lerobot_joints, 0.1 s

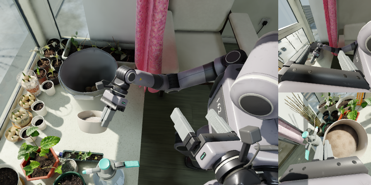R joints 49 3 -23 87 -126 81 -2, 564 5 296, 35 76 -55, 74 -59 -33, 6. L joints 87 39 -12 124 -76 84 4, 297 120 620, 37 -89 -26, -89 -26 -36, 94. Torso joints 238. Camera 422 365 1060, 2 -56 -83, -100 -8 3
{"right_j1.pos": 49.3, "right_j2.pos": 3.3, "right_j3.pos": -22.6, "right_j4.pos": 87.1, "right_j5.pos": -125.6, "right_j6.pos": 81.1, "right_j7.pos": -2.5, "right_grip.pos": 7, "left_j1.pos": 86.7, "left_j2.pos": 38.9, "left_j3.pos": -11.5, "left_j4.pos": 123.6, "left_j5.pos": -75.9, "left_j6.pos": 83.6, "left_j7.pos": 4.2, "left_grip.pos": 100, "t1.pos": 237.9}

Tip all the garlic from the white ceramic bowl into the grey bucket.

{"right_j1.pos": 45.6, "right_j2.pos": 7.0, "right_j3.pos": -29.5, "right_j4.pos": 93.1, "right_j5.pos": -130.7, "right_j6.pos": 83.6, "right_j7.pos": -8.6, "right_grip.pos": 0, "left_j1.pos": 86.6, "left_j2.pos": 38.9, "left_j3.pos": -11.4, "left_j4.pos": 123.8, "left_j5.pos": -75.9, "left_j6.pos": 83.6, "left_j7.pos": 4.2, "left_grip.pos": 100, "t1.pos": 238.5}
